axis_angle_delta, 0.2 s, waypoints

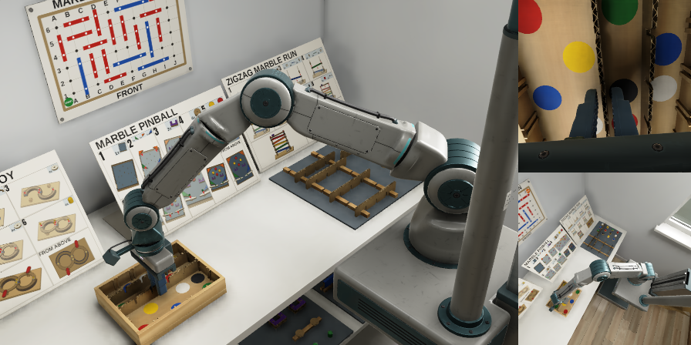R 502 430 802, 1 -1 -100, 100 0 0, 14. Base. Camera -375 842 1741, 63 -53 -57, -67 -74 -6

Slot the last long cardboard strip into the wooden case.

position: 0.0 -0.2 2.1
base: 0.0 0.0 0.0
